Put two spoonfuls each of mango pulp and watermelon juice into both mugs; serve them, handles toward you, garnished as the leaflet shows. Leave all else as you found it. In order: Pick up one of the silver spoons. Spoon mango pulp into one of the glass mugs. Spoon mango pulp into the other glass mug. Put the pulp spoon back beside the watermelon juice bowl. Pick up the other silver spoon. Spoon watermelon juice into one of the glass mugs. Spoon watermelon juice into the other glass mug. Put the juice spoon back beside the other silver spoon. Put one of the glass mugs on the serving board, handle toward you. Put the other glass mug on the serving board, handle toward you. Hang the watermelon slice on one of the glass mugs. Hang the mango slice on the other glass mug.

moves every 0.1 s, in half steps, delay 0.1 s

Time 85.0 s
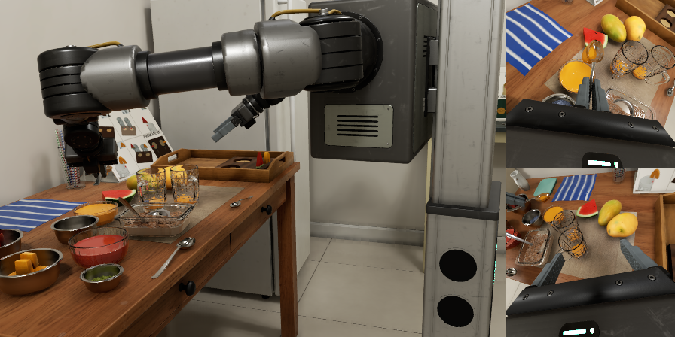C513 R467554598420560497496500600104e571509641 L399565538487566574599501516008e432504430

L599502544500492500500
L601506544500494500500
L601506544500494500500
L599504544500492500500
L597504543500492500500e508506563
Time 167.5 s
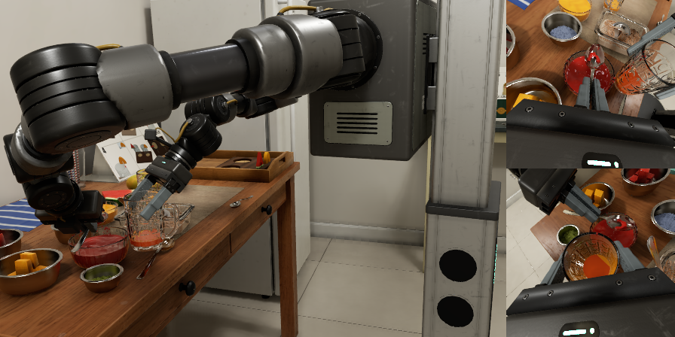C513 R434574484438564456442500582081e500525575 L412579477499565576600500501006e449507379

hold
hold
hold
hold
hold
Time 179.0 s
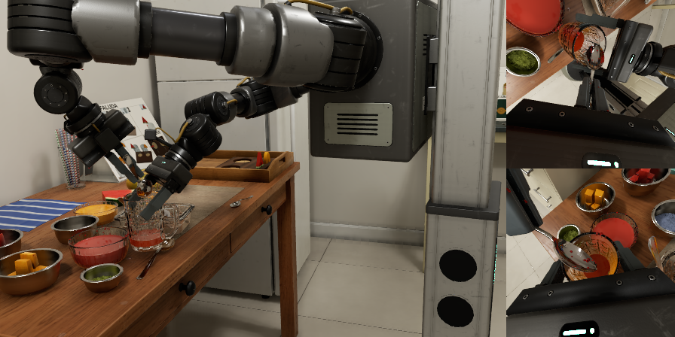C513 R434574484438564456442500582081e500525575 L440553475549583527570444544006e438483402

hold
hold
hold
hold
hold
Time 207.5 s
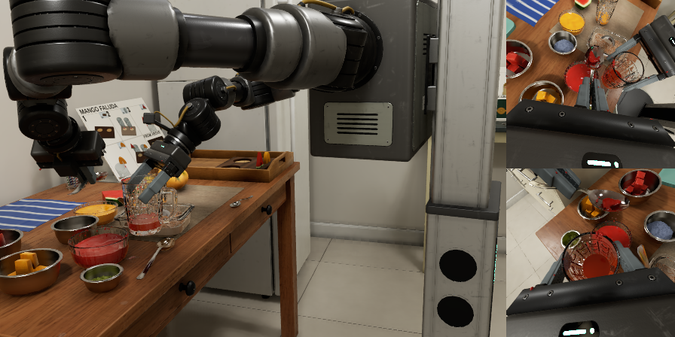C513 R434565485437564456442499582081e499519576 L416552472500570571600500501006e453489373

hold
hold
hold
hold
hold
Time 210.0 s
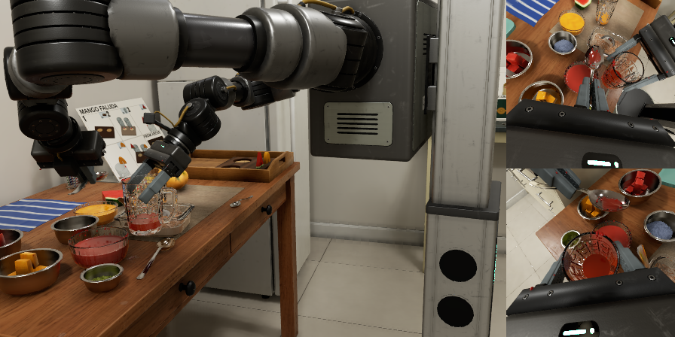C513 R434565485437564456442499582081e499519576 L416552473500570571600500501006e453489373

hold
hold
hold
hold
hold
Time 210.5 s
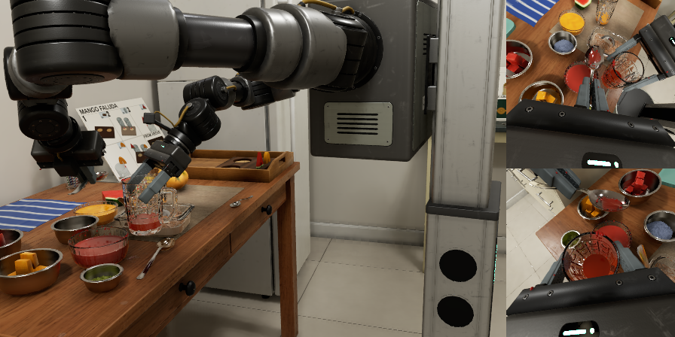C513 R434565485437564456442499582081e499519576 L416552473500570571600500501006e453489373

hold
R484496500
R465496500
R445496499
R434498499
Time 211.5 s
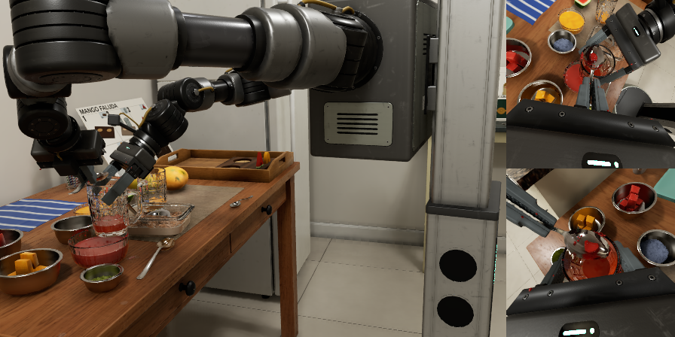C513 R414565484438564456442500582081e496516565 L416552472501572570600497501006e452488374

L507480504473488467500
L505480503471488467500
L503480503471488467500e470452567
L503482505471488467500
L503480505471488467500
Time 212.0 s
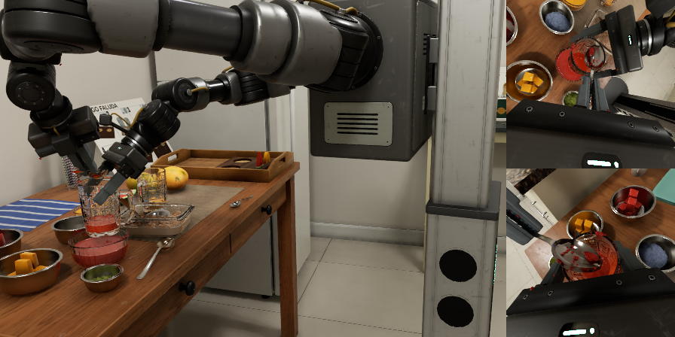C513 R411565484438564455442500582081e495515563 L417548473516583553595472515006e446479386

L503482507473488467500
L501482506473488467500
L499484506471488467500
L499482506470488468500
L498484508472488471500
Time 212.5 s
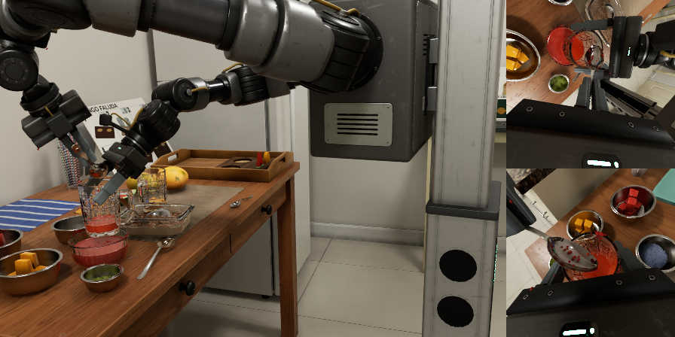C513 R411565484438564456442500582081e495515563 L417543474536586536581452534006e439471406

L498486508477490474500
L499490506486494482500
Le501488529
hold
hold
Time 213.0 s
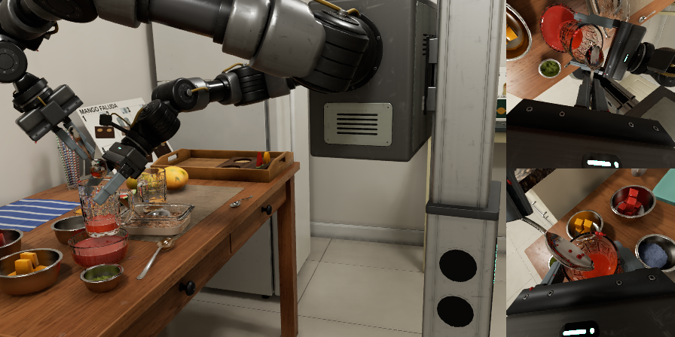C513 R411565485438564455442501582081e495515563 L416540476550583525569445547006e437467426

hold
L502500500
hold
hold
hold
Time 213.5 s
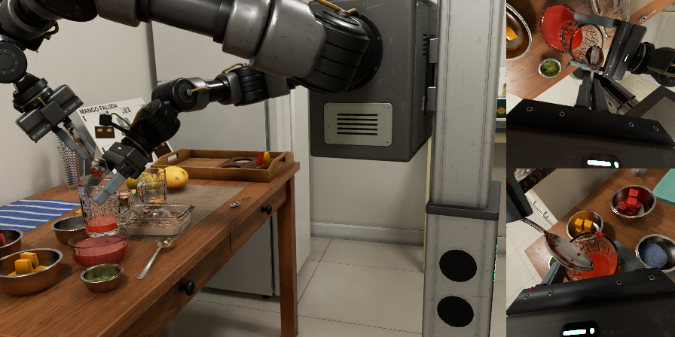C513 R411565485438564455442501582081e495515563 L417541475550583525569445547006e437466425

hold
hold
hold
hold
R528498502 L502498499
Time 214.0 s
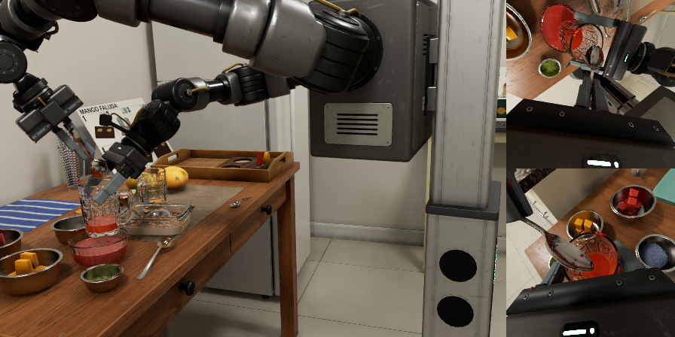C513 R411565484438564455442501582081e495515563 L417541475550583525569445547006e437466425

R557498503
R583498503 L502498500
R592496503 L501502502501502502500
R586498502 L500518500507510516500
R567498501 L499538496514518530500
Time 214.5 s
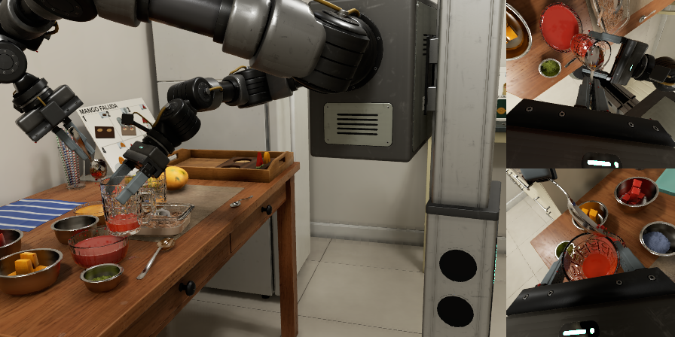C513 R425565485437564456442500582081e498518572 L417541475549583525569445547006e437466425

R539500499502500500500 L495552495521524544500
R517498498 L493560496525528551500
L492564498526530555500
L492568500526532555500e517534420
L489576502525530553500
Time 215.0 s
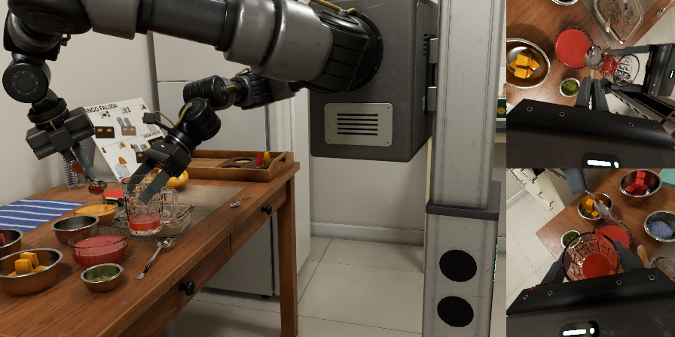C513 R434565485437564456442499582081e499519576 L416552474527591530590465526006e439473406

L487586503522528548500
L489596504515518532500
L490596506509510516500
L494582507
L498564510
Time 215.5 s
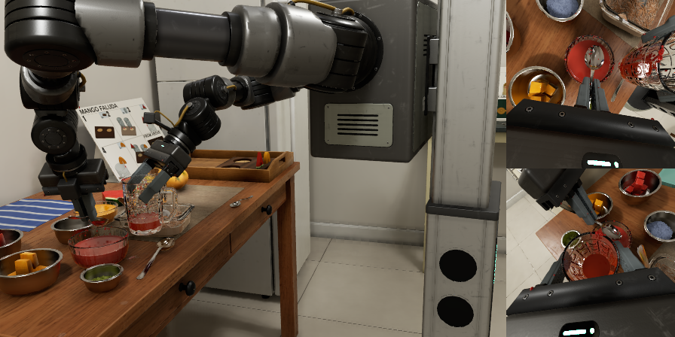C513 R434565485437564456442499582081e499519576 L413575475501590543600499501006e440486396

L500546508500500502500
L501538506498500501500
L503530507
L501524506
L501514504
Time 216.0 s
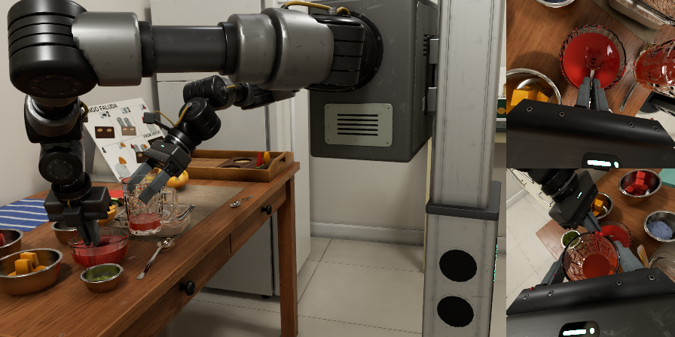C513 R434565485437564456442499582081e499519576 L412587477500591542600500501006e438493400

hold
hold
L502494500506500499500
L502480499548500499500
L502458492584500499500e561558369
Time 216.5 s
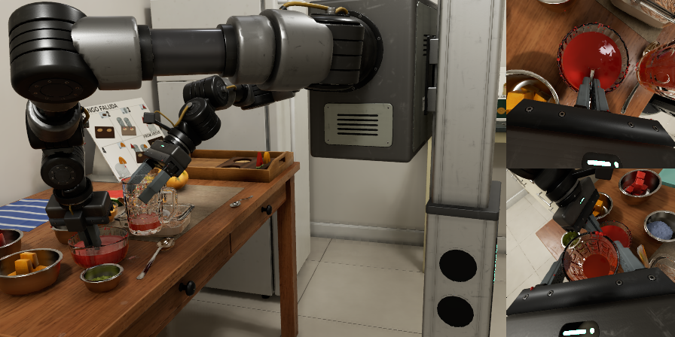C513 R434565485437564456442499582081e499519576 L412589478500590543600500501006e438494400

L500428482569498502500
L503402486530500503500
L509394498501500502500
L513400499492500500500
L515410489
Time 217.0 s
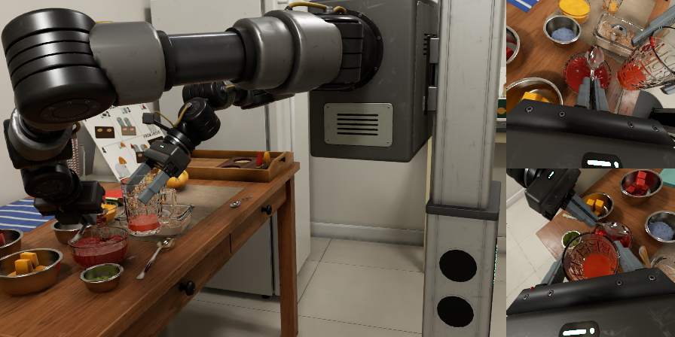C513 R434565485437564456442499582081e499519575 L413572476499567574600500501006e448496379

L515420481496502499500
L511436478
L509448486
L508470494
hold
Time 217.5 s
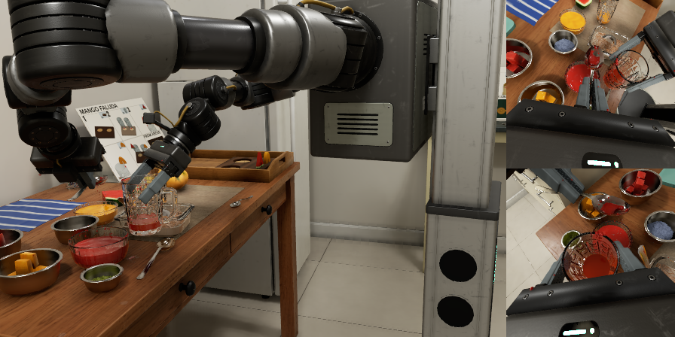C513 R434565485437564456442499582081e499519576 L416553472499570572600500501006e453490373

hold
hold
hold
L502498500
hold
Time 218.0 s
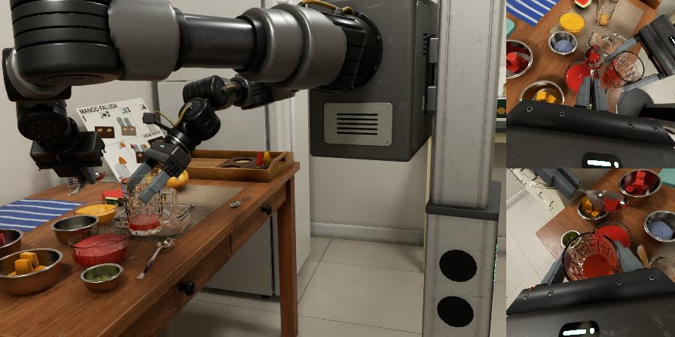C513 R434565485437564456442499582081e499519576 L416552472500570572600500500006e454489373

hold
hold
hold
hold
hold
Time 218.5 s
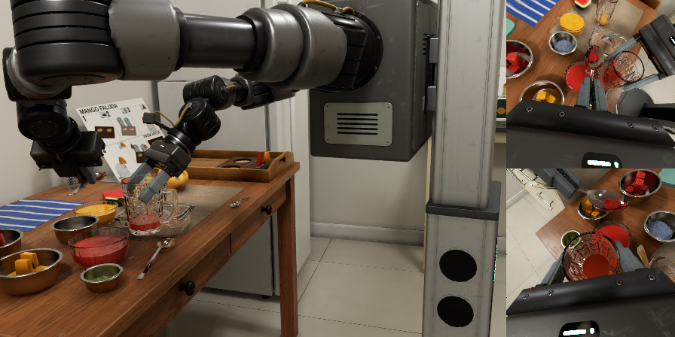C513 R434565485437564456442499582081e499519576 L416552472500570572600500500006e454489372

hold
hold
hold
hold
hold
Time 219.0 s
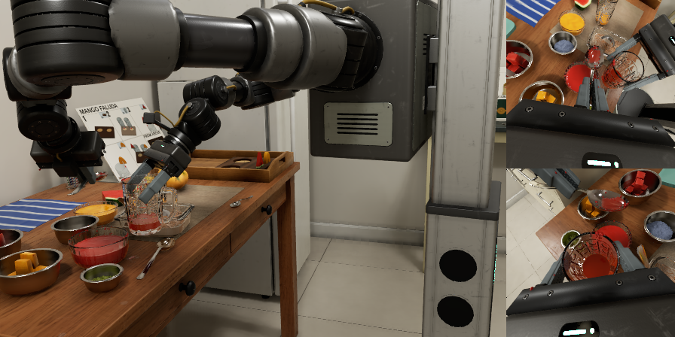C513 R434565485437564456442499582081e499519576 L416552472500570572600500500006e454489372

hold
hold
hold
hold
hold
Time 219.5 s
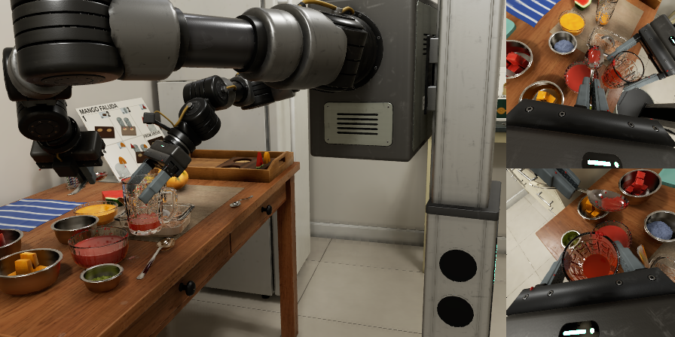C513 R434565485437564456442499582081e499519576 L416552472500570572600500500006e454489372

hold
hold
hold
hold
hold
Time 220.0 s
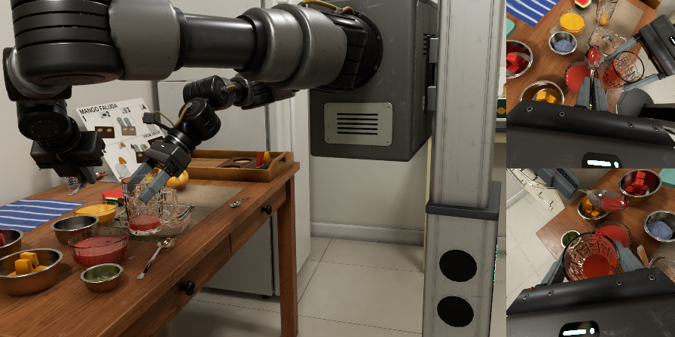C513 R434565485437564456442499582081e499519576 L416552472500570572600500500006e454489372

hold
R484498500
R465498500
R445498499
R435496497
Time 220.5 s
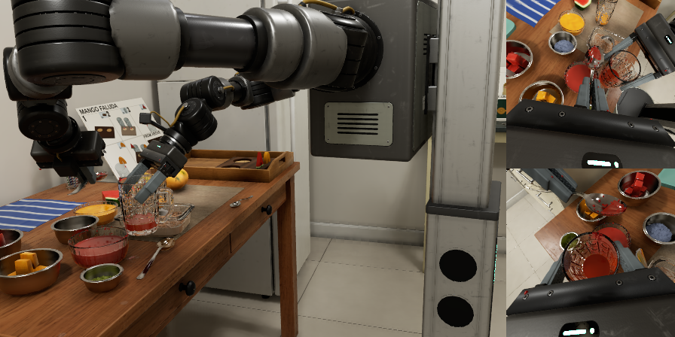C513 R430565485437564456442500582081e498519574 L416552472500570572600500500006e454489372

R429496498
R431496498 L502498500499498498500
R442496501 L504492501490496489500
R458496503 L506486501480492479500
R479496503 L505482503474490471500e473454545
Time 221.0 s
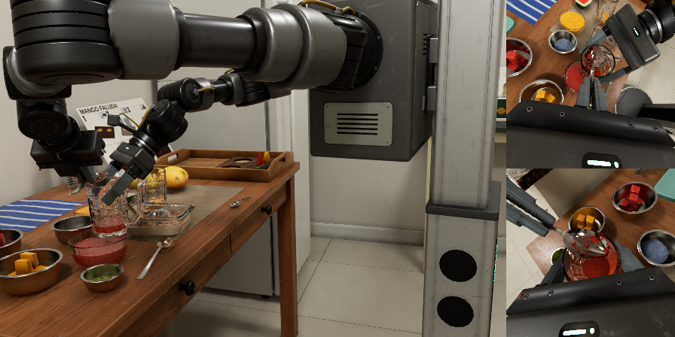C513 R414565484438564456442500582081e495516565 L416552472501571570600497502006e453488373

R493496503 L505480503473488467500e471452553
R500496500498500500500 L505480503471488467500
L505480503471488467500
R502498500 L503482505471488467500
L501482504473486467500
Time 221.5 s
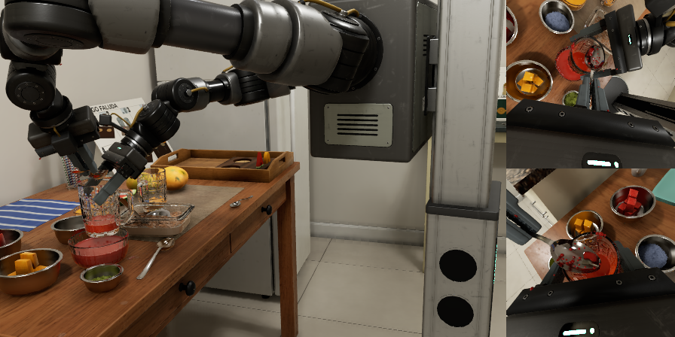C513 R411565484438564456442500582081e495516563 L417547473516583553595472515006e446478386

L501482506473488467500
R502496500 L501482506471488467500
L501482506471488467500
L500484508470488468500
L500484508474490469500
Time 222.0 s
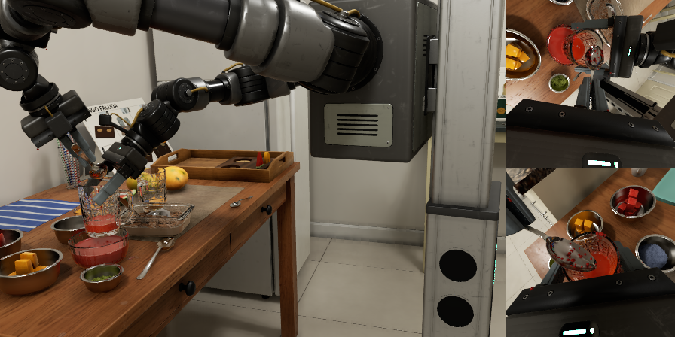C513 R411565484438564456442500582081e495515563 L417543474536586536581452534006e440470406

L498486508477490474500e490474603
L499490506485494484500e497482567
L500496502493498494500e499492531
hold
hold
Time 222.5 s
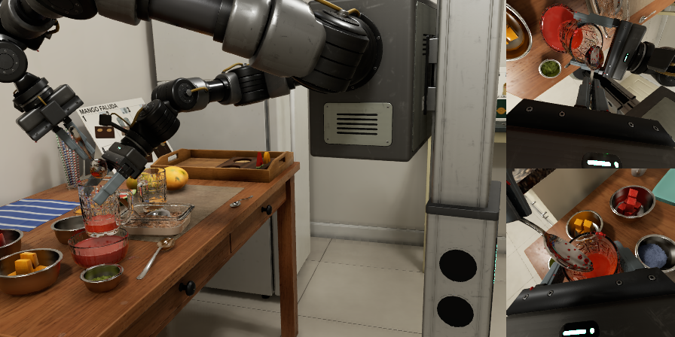C513 R411565485438564455442500582081e495515563 L417540476549583525569445547006e437466425

hold
hold
hold
L502498500
hold
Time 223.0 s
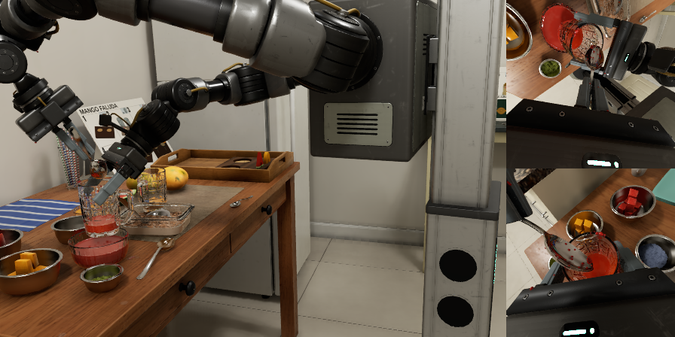C513 R411565485438564455442500582081e495515563 L417541475549583525569445547006e437466425

hold
R529498501
R557498501
R583498503
R594498503 L504500501501500502500
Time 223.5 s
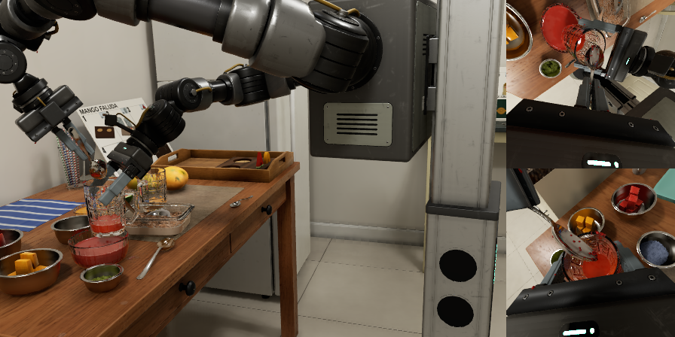C513 R416565484437564456442500582081e496516566 L416541475549583525569445547006e437466425

R585498504 L500518498507508514500
R567498501 L499538498514518530500
R539498499 L495554495521526544500
R517498498 L493560496525530551500
L492564498526532555500
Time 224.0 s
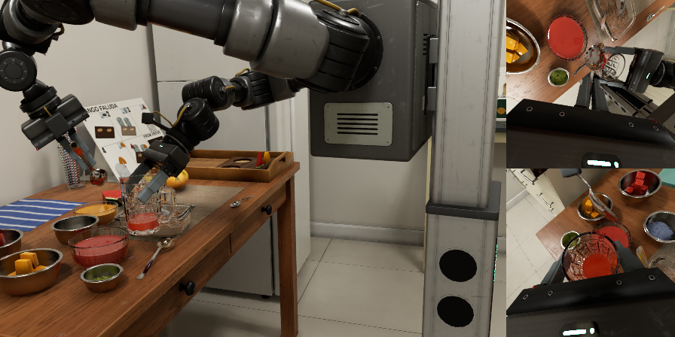C513 R433565485437564456442500582081e499519576 L416547475537589527582455535006e438469415

L491568502524530555500
L489578504525530553500e514542433
L487586503524528549500
L489594504515520532500
L493594504509510516500
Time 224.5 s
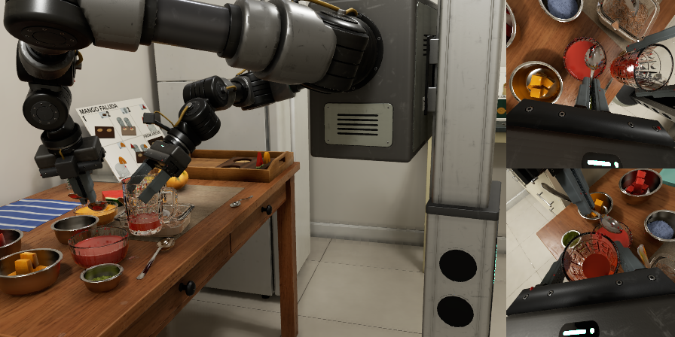C513 R434565485438564456442500582081e499520576 L413566475505592540600492505006e440479397

L494582507
L498562508500500502500
L500546508
L501536506
L503530507498500501500
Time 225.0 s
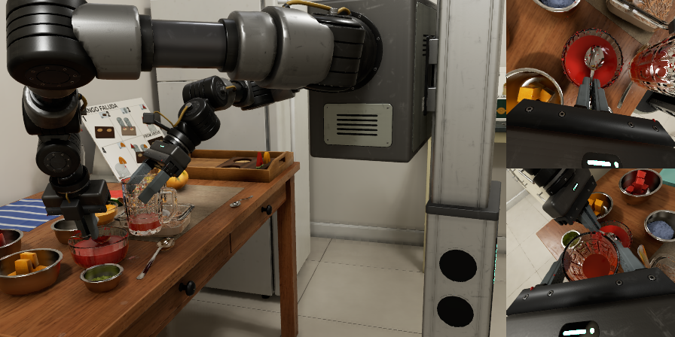C513 R433565485438564456442500582081e499520576 L412584477500590543600499501006e438490399

R502498500 L501524506
L501512506
L501504502
hold
L502496499508500500500
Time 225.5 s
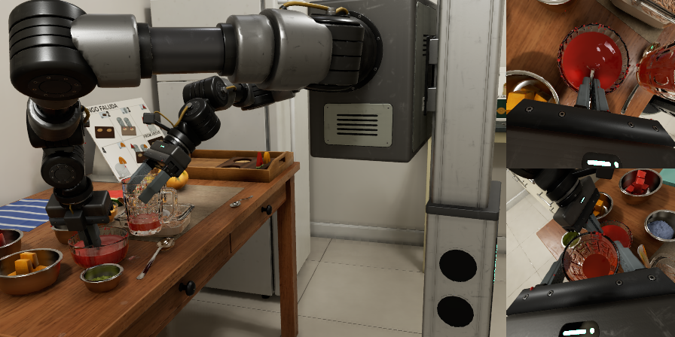C513 R434565485438564456442500582081e499520576 L412589478500591542600500501006e437493402

L502482499548500499500
L502458492584500499500
L500426484569498502500e560530383
L501402486
L508392500502500500500
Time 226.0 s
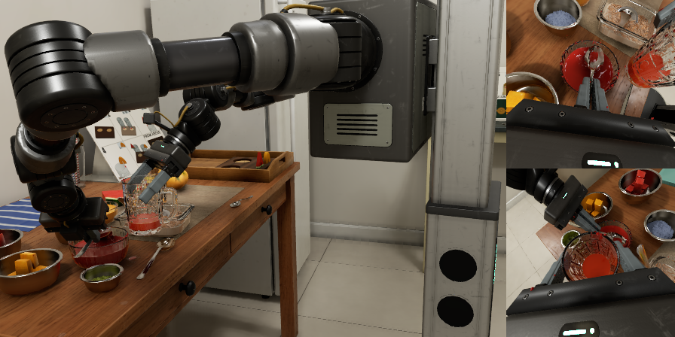C513 R434565485438564456442500582081e499520576 L412582477500569572600499501006e446501383

L515402499492502500500
L515408489
L513420480496500499500
L511434478
L509448486
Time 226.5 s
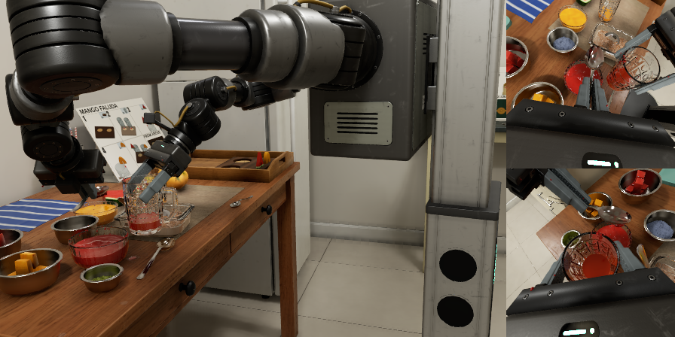C513 R434565485438564455442500582081e499519576 L415559475499570572600500501006e451491375

L508470494
hold
hold
hold
hold
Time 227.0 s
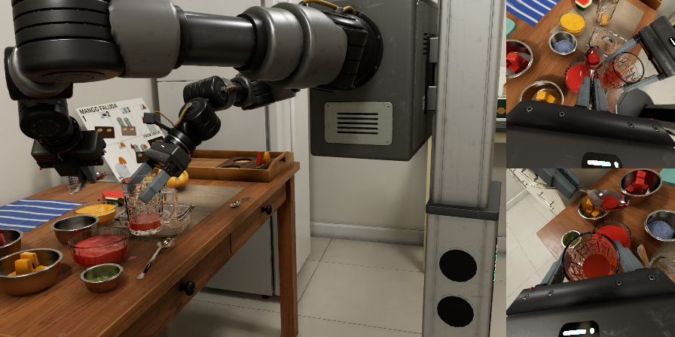C513 R434565485438564456442500582081e499519576 L416552473499570571600500501006e453489373

hold
hold
L502498500
hold
hold
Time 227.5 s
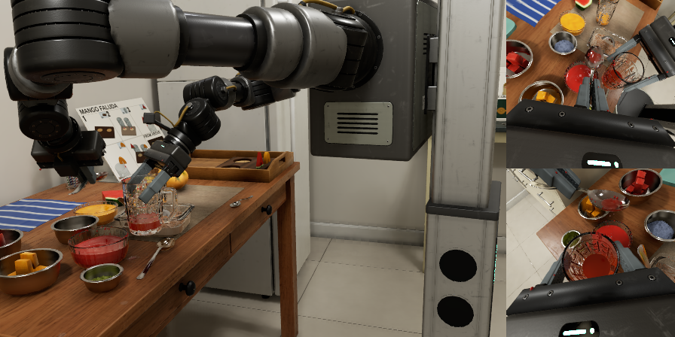C513 R434565485438564456442500582081e499519576 L416552473499570571600500501006e453489373

hold
hold
hold
hold
hold
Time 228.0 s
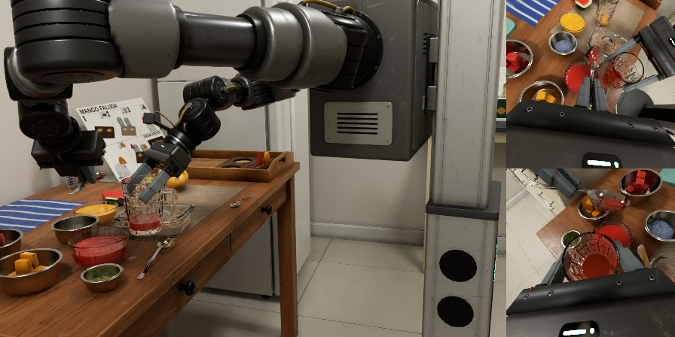C513 R434565485438564456442500582081e499519576 L416552473499570572600500501006e453489373

hold
hold
R484498500
R465498500
R445496499
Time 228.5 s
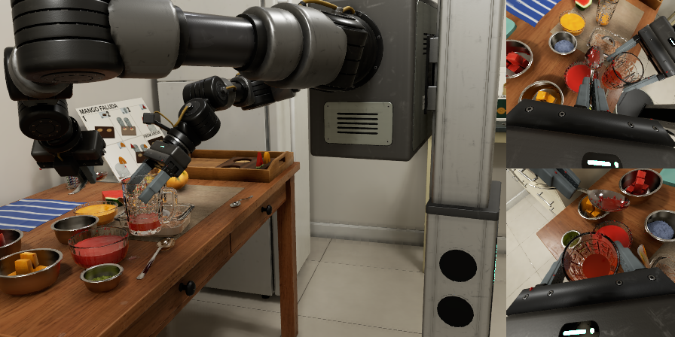C513 R433565485438564456442500582081e499519575 L416552473499570572600500501006e453489373

R435496497
R429496498501500502500
R431496498 L502498500499500498500
R442494501 L504492501490496489500
R458494503 L504486501482492479500
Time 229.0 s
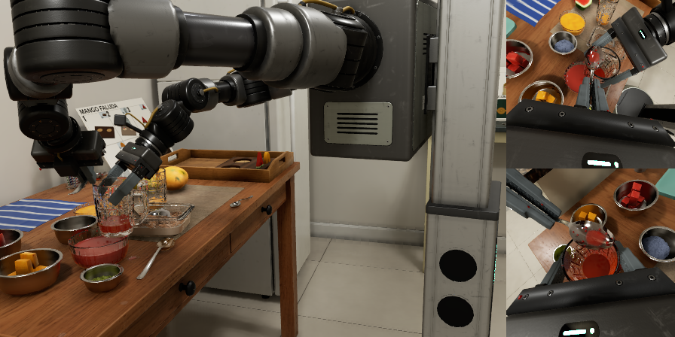C513 R417565484437564456442500581081e496517567 L416552472500570571600499501006e453488373

R479496501 L504482501474490471500e473456545
R493496503 L506482501471488467500
L505480503471488467500
L505480503471488467500
L503480505473488467500
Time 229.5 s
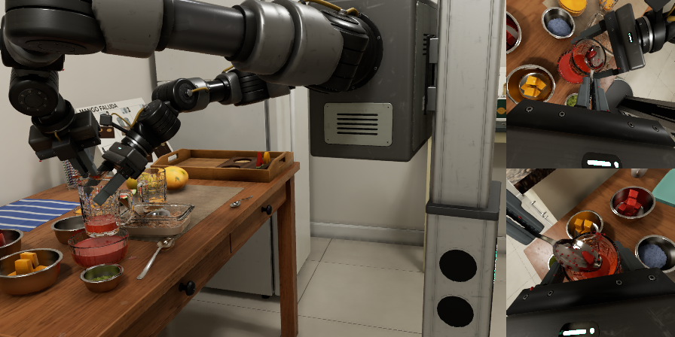C513 R411565485437564456442499581081e495515563 L417548473512581557597477512006e447480383

L503482505473488467500
L503482507473488467500
L501482506471488467500
L499482506470488468500
L499484506470490468500
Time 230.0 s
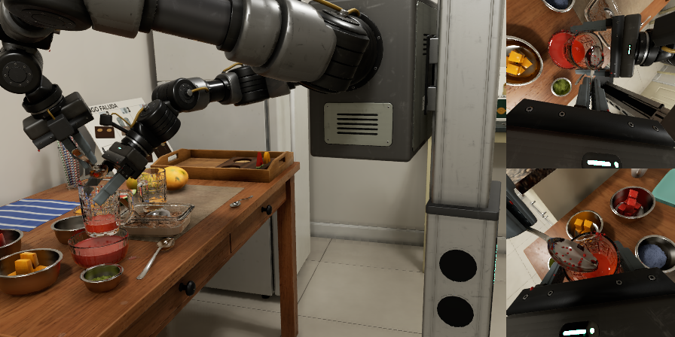C513 R411565484437564456442499582081e495515563 L417544474532586539584455530006e441471401

L499486506472490469500
L498488508478490472500
L501492506485494484500
hold
L502498499
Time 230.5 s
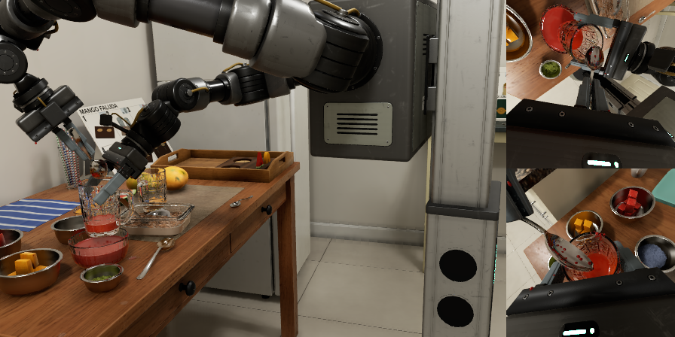C513 R411565485437564456442499582081e495515563 L417541475549583525569445547006e437466425

hold
hold
hold
hold
hold
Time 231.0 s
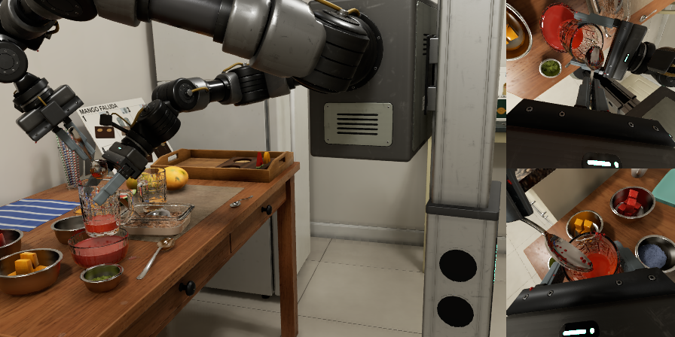C513 R411565485437564456442499582081e495515563 L417541475549584525570445547006e437466425

hold
hold
hold
R527498500
R555498501
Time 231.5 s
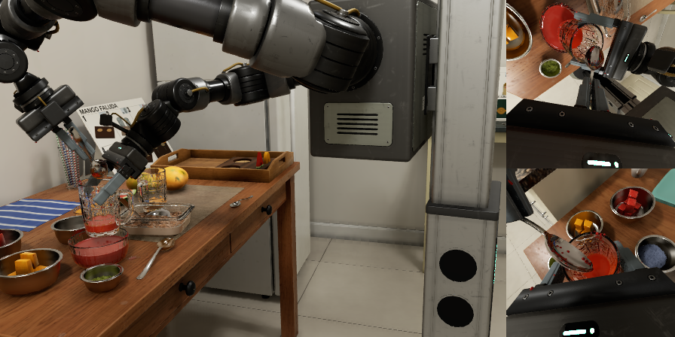C513 R411565485437564456442499582081e495515563 L417541475549584525570445547006e437466425

R584498501
R594498503499500498500 L502500500501500502500
R586498502 L500518500507508514500
R567498501 L499538498514518530500
R539498499500500500500 L495554495521526544500
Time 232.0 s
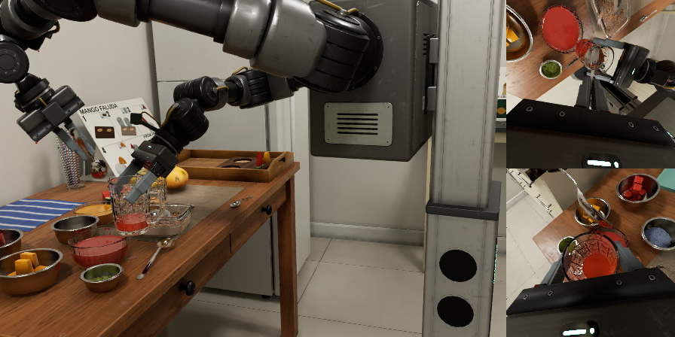C513 R429565485437564456442500582081e498519574 L417542475547585525572447545006e437467423

L493560496525528551500e512528406
L492564498527530553500e515532411
L492568500527530553500e515540417
L489576502525530553500e512550429
L487586503522528548500e508556447
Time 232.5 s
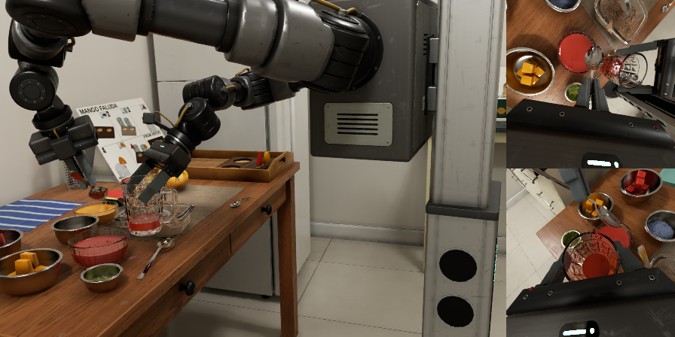C513 R434565485438564456442500582081e499519575 L415555475520592533594472519006e440475402

L489594504515518532500e500558473
L492596506509510516500e493556496
L494580507e489544510
L498562508
L501546506500500502500
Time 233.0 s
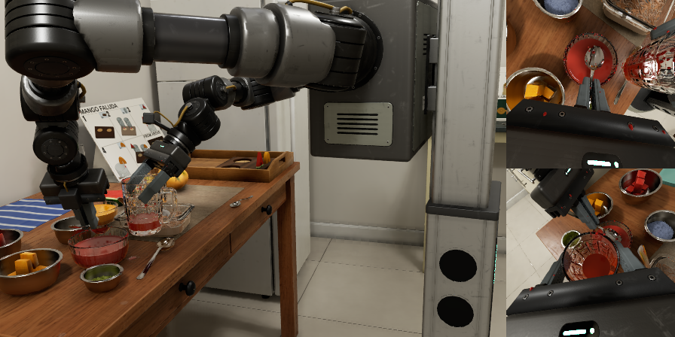C513 R433565485438564456442500582081e499519575 L412579476501590543600499501006e439488397

L501538506498500501500
L501530506
L500524508
hold
L501504502
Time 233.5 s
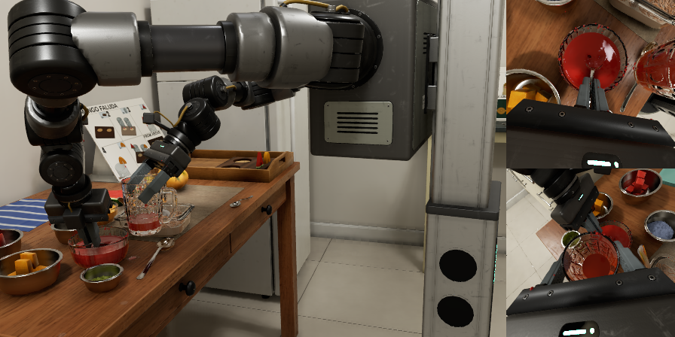C513 R433565485438564456442500582081e499519575 L412588478500591542600499501006e437493401

hold
L502496500506500499500
L502482499548500499500
L502458492584500499500
L500426482569498502500
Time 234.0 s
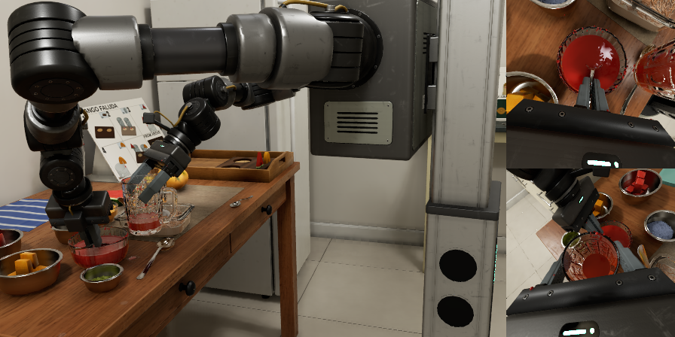C513 R434565485437564456442500582081e499519575 L412588479501586551600499500006e439496396

L503402486530498503500
Re498498500 L508392500501500502500e520450468
L513400499492500500500
L513410489
L513420480496502499500
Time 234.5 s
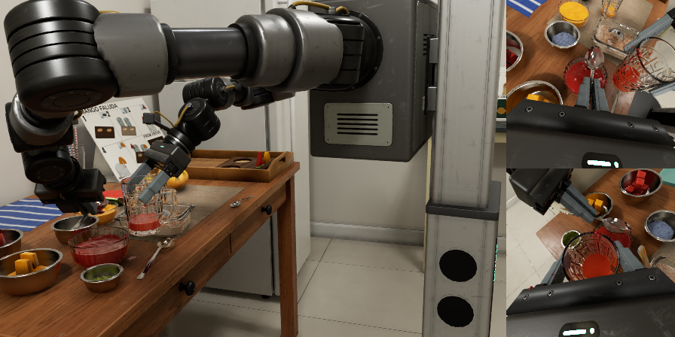C513 R434565485437564456442500582081e499519575 L413567476499569573600500501006e449494378

L513436478
L511448486
L508470494
hold
hold
